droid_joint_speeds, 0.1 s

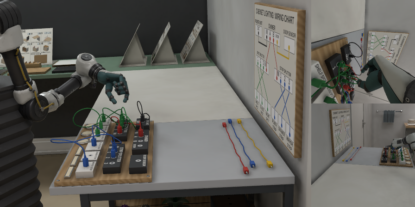R joints 12 -4 94 -68 -100 14, 359 -368 950, -57 -55 -60, 67 -74 3, 12, tips 15 28 124, 16 66 125, 6 43 74, -10 40 66, -21 39 60. Torso joints 397. Base. Camera -978 -1357 1363, 82 51 -25, 51 -86 -6

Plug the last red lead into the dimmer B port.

[0.19, 0.39, 0.49, 0.18, -0.17, -0.56, 0.88, 0.000, 0.000, 0.000, 0.000, 0.000, 0.000, 0.000, 0.000, 0.000, 0.000, 0.000, 0.000, 0.000, 0.000, 0.000, 0.000, 0.000, 0.000, 0.00]
